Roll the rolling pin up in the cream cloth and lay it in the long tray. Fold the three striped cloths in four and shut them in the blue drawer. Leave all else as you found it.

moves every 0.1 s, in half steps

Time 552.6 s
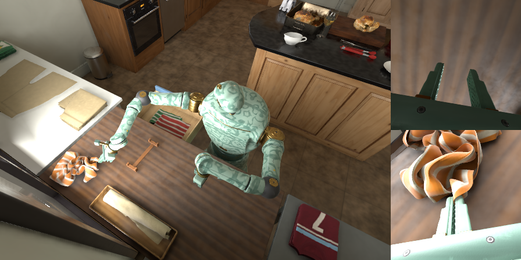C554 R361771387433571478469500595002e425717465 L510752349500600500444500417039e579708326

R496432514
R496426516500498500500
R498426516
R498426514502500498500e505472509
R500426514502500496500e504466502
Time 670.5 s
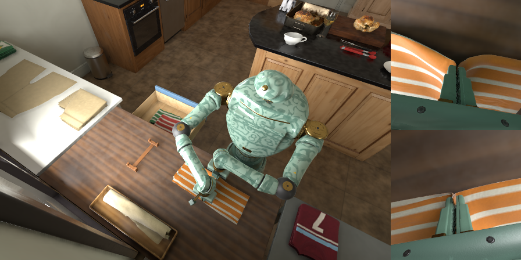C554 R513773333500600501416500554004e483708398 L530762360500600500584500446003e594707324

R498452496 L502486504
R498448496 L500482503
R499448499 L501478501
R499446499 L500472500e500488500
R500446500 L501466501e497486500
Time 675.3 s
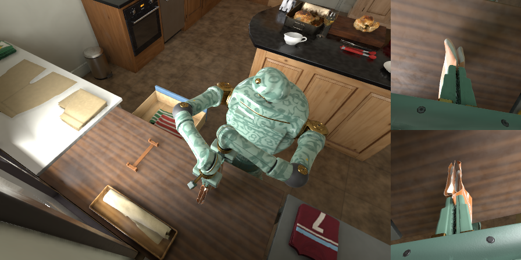C554 R512717332500600500416500554004e486672398 L530716360500600500584500445003e594677326

E349491
E359492
E380493
E409495
E444497
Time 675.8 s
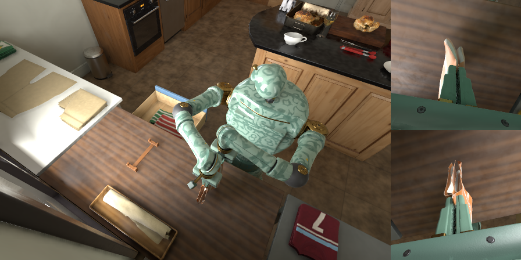C554 R512717332500600500416500554004e486672398 L530716360500600500584500445003e594677326

hold
hold
hold
hold
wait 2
E501500
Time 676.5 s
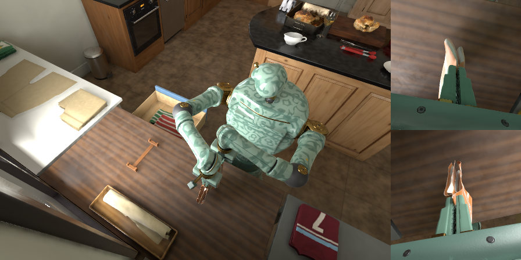C554 R512717332500600500416500554004e486672398 L530716360500600500584500445003e594677326

E513502
E537507
E568514
E600520
E627526
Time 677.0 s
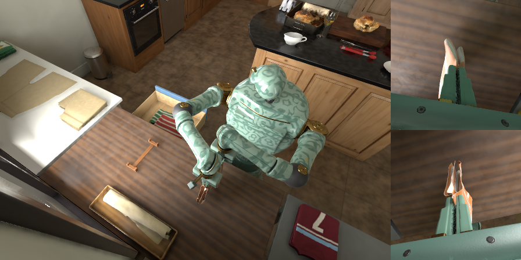C554 R512717332500600500416500554004e486672398 L530716360500600500584500445003e594677326

E647530
E656532
E656532
E644529
E625525
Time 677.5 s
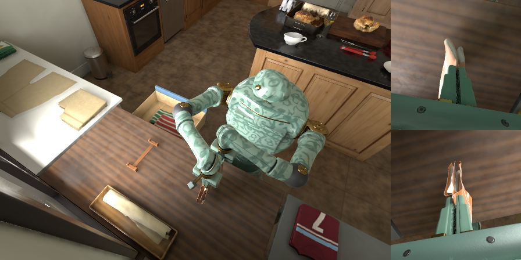C554 R512717332500600500416500554004e486672398 L530716360500600500584500445003e594677326

E597520
E561513
hold
hold
hold
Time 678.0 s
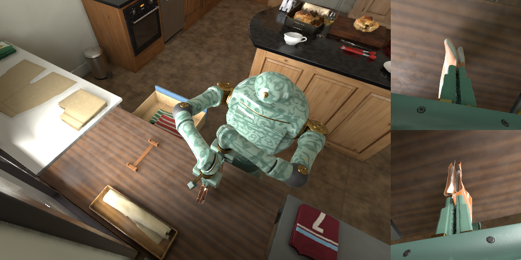C554 R512717332500600500416500554004e486672398 L530716360500600500584500445003e594677326

hold
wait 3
B497499500
B491496500
B483492500
B475489499
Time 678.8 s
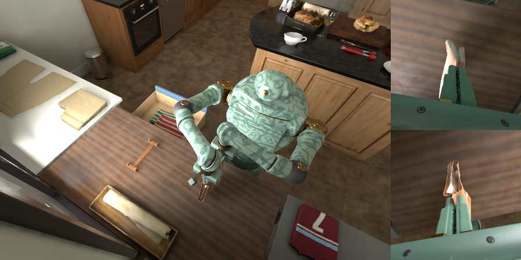C554 R513717337500600500416500554004e486672402 L531716365500600501584500445003e594677330

B467485499
B460482499
B455480500
B449478499
B445475499
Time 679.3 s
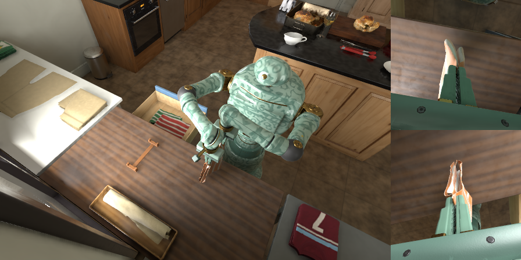C554 R517717363500600500416500555004e490672426 L535716391500600501584500445003e597677354

B442473499
B441473499
R500500500 B440474499
B439473499
B441474499
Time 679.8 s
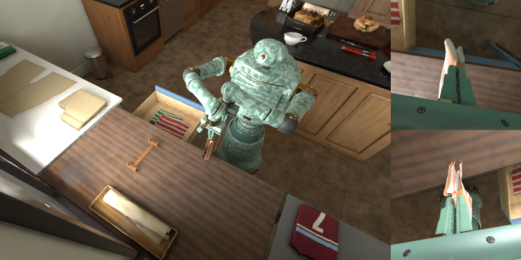C554 R522717398500600500416500555004e495673461 L540715426500600500583500445003e602677388

B444475499
B448477499
B454479499
B458481499
B465484500
